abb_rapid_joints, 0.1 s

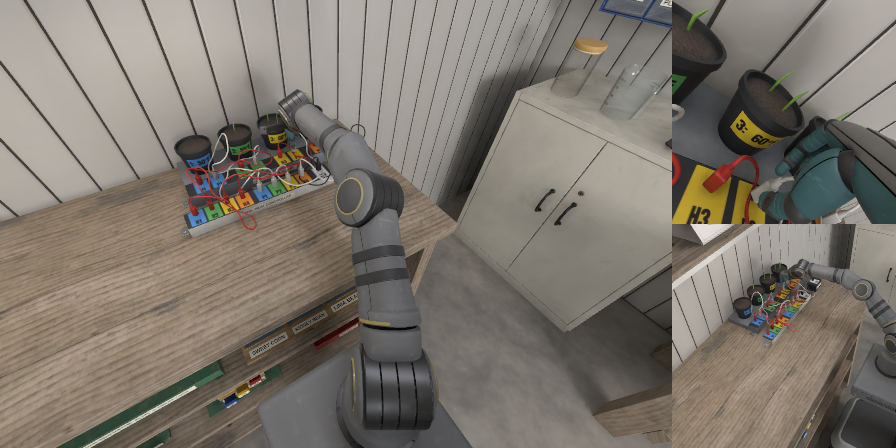R joints 30 57 42 47 -55 42 33, 717 -153 80, 17 -2 -98, 91 -39 17, 11, tips 13 23 104, 12 56 105, 5 36 62. Torso joints 480. Base. Head -30 49. Camera 8 119 570, 57 -34 -75, -51 -86 0
MoveAbsJ [30.1,56.9,42.2,46.7,-55.2,42.5,32.9], vmax, fine, tool0;
g_MoveTo 10.7;
Set_thumb [12.6,22.8,104.2];
Set_index [12.5,56.0,105.0];
Set_middle [5.5,36.2,62.4];
Set_torso [480.2];
Set_base [0.0,0.0,0.0];
Set_head [-30.5,48.7];

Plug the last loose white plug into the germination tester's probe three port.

MoveAbsJ [28.7,56.0,38.6,46.0,-53.1,44.5,50.5], vmax, fine, tool0;
g_MoveTo 10.3;
Set_thumb [12.4,22.7,104.2];
Set_index [12.5,55.6,105.0];
Set_middle [4.5,37.2,62.4];
Set_base [0.0,-0.1,0.0];
